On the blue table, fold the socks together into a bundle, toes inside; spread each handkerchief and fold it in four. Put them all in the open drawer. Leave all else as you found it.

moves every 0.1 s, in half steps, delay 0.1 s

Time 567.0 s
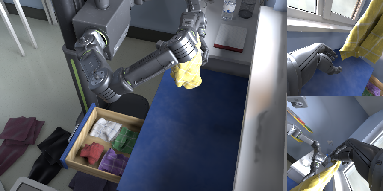C550 R534650457520574564515433573000t512539605i518543606m504543608r490539602l477540592e464675413 L550713478447555436423500563029t513482605i518440605m503440605r489440602l477438592e547690596

hold
R498498503
hold
hold
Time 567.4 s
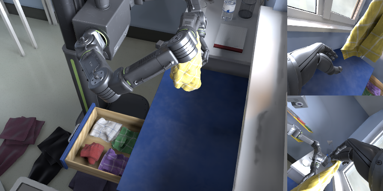C550 R534650456520574564515433573000t512539605i518543606m504543608r490539602l477540592e463675413 L550713478447555436423500563029t513482605i518440605m503440605r489440602l477438592e547690596

hold
hold
hold
hold
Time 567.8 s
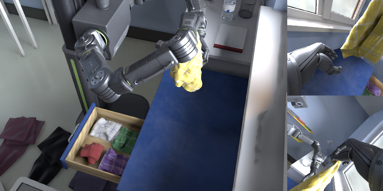C550 R534650457520574564515433573000t512539605i518543606m504543608r490539602l477540592e463675413 L550713478447555436423500563029t513482605i518440605m503440605r489440602l477438592e547690596

hold
hold
hold
hold
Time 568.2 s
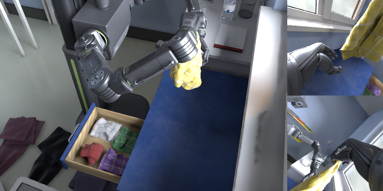C550 R534650457520574564515433573000t512539605i518543606m504543608r490539602l477540592e463675413 L550713478447555436423500563029t513482605i518440605m503440605r489440602l477438592e547690596

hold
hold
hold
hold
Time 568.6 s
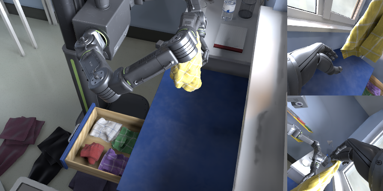C550 R534650457520574564515433573000t512539605i518543606m504543608r490539602l477540592e463675413 L550713478447555436423500563029t513482605i518440605m503440605r489440602l477438592e547690596

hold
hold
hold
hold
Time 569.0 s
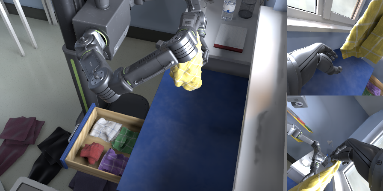C550 R534650457520574564515433573000t512539605i518543606m504543608r490539602l477540592e463675413 L550713478447555436423500563029t513482605i518440605m503440605r489440602l477438592e547690596

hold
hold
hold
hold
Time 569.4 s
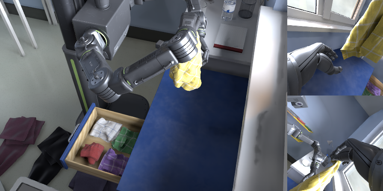C550 R534650457520574564515433573000t512539605i518543606m504543608r490539602l477540592e463675413 L550713478447555436423500563029t513482605i518440605m503440605r489440602l477438592e547690596

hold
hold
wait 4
L503504499498500503500
L508510495496502510500
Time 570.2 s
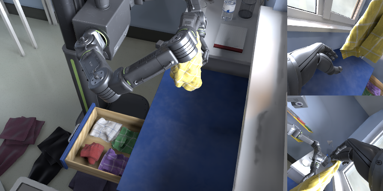C550 R534650457520574564515433573000t512539605i518543606m504543608r490539602l477540592e463675413 L550713478447555436423500563029t513482605i518440605m503440605r489440602l477438592e547690596

L513518490495504516500
L518524483494504522500
L519528477493504524500
L518530471491504525500
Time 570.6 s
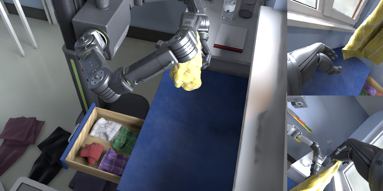C550 R534650457520574564515433573000t512539605i518543606m504543608r490539602l477540592e463675413 L552716476441549435424494565029t513482605i518440605m503440605r489440602l477438592e548695595

L519528465491504525500
L517528461493504526500
L518526455493504526500
L516524451494504525500
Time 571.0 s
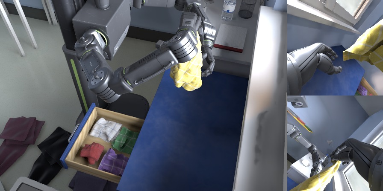C550 R534650457520574564515433573000t512539605i518543606m504543608r490539602l477540592e463675413 L555721470433537435427486567029t513482605i518440605m503440605r489440602l477438592e548705588

L513520449495502523500
L508516449497500520500
L506510457498500515500
L502506466499500509500
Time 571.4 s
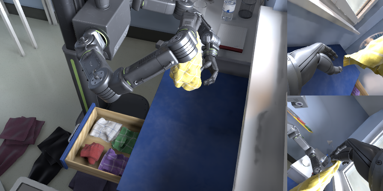C550 R534650456520574564515433573000t512539605i518543606m504543608r490539602l477540592e463675413 L557724461428526436431478569029t513482605i518440605m503440605r489440602l477438592e546713577

L501502479
L499500490501500503500
L498500499
hold
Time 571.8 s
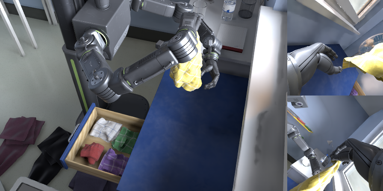C550 R534650456520574564515433573000t512539605i518543606m504543608r490539602l477540592e463675413 L558724457427524436432476569029t513482605i518440605m503440605r489440602l477438592e546714572

hold
hold
hold
L500496504
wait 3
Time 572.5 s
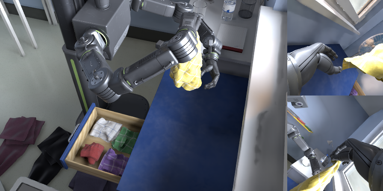C550 R534650456520574564515433573000t512539605i518543606m504543608r490539602l477540592e463675413 L558724458427524436432476569029t513482605i518440605m503440605r489440602l477438592e546714572

L494498501
L488496500
L479496496e502492501
L474494493e502490501
L471496489e501492494
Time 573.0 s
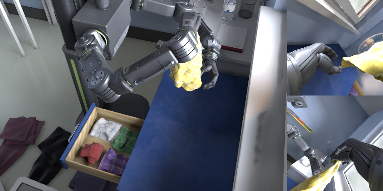C550 R534650456520574564515433573000t512539605i518543606m504543608r490539602l477540592e463675413 L556724457427524436432476569029t513482605i518440605m503440605r489440602l477438592e546713572

L471498487e500494493
L473500483e498498487
L474504482e498500485
L480504483e497502482
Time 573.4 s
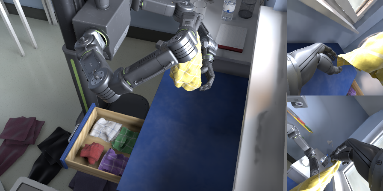C550 R534650456520574564515433573000t512539605i518543606m504543608r490539602l477540592e463675413 L552724454427524436432476569029t513482605i518440605m503440605r489440602l477438592e546712571

L484504488e497504486
Le498502492
L494500499
L497498501
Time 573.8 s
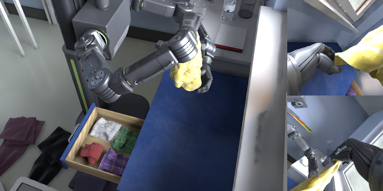C550 R534650456520574564515433573000t512539605i518543606m504543608r490539602l477540592e463675413 L549725452427524436432476569029t513482605i518440605m503440605r489440602l477438592e546712569

hold
hold
Lt500495500i500505500m500505500r500505500l500505500
hold
Lt500495500i500506500m500505500r500505500l500505500
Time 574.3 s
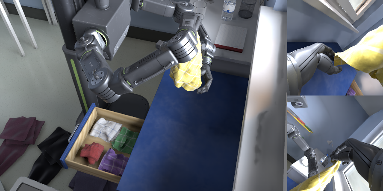C550 R534650456520574564515433573000t512539605i518543606m504543608r490539602l477540592e463675413 L549725452427524436432476569025t513480605i518442606m503442605r489442602l477440592e546712569

Lt500495500i500506500m500505500r500506500l500505500
Lt500496500i500506500m500505500r500505500l500505500
Lt500496500i500506500m500505500r500506500l500505500
Lt500496500i500506500m500505500r500506500l500505500
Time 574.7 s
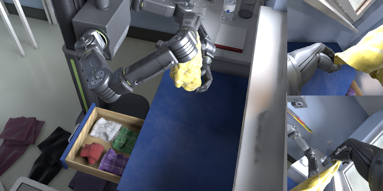C550 R534650456520574564515433573000t512539605i518543606m504543608r490539602l477540592e463675413 L549725452427524436432476569013t513474605i518449606m503448605r489448602l477446592e546712569

Lt500495500i500506500m500505500r500506500l500505500
Lt500495500i500506500m500505500r500506500l500505500
Lt500495500i500506499m500505500r500506500l500505500
Lt500495500i500507498m500506500r500506500l500505500
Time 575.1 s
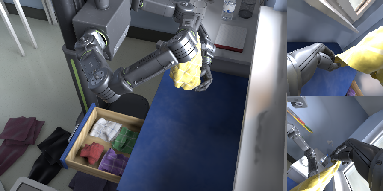C550 R534650456520574564515433573000t512539605i518543606m504543608r490539602l477540592e463675413 L549725452427524436432476569002t513469605i518456606m503454605r489455603l476452592e546712569

Lt500495500m500506500r500506499l501505500
Lt500493499m500506499l501505500
Lt500492497m501503498l501505500
Lt501483494i499509497m501505497l500503500
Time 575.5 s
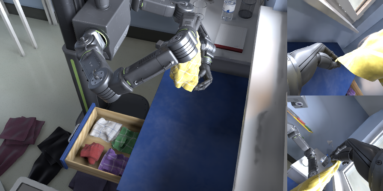C550 R534650456520574564515433573000t512539605i518543606m504543608r490539602l477540592e463675413 L549725452427524436432476569000t513469606i518457606m503458607r489462602l477458592e546712569

Lt502476490i498513495m501507496
Lt502474489i498514494
hold
Lt505478490
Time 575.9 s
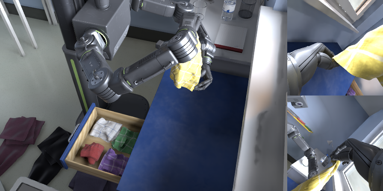C550 R534650456520574564515433573000t512539605i518543606m504543608r490539602l477540592e463675413 L549725452427524436432476569000t510465604i516458605m503458606r489462602l477460592e546712569

hold
hold
hold
hold
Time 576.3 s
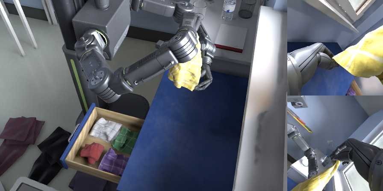C550 R534650456520574564515433573000t512539605i518543606m504543608r490539602l477540592e463675413 L549725452427524436432476569000t509465604i514458605m503458606r489462602l477460592e546712569

hold
hold
hold
hold
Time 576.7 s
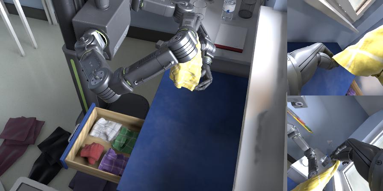C550 R534650456520574564515433573000t512539605i518543606m504543608r490539602l477540592e463675413 L549725452427524436432476569000t509465604i515458605m503458606r489462602l477460592e546712569

hold
hold
hold
R495502490498504499500 L505494519500500496500
R491508473496512500500 L511488535505502489500
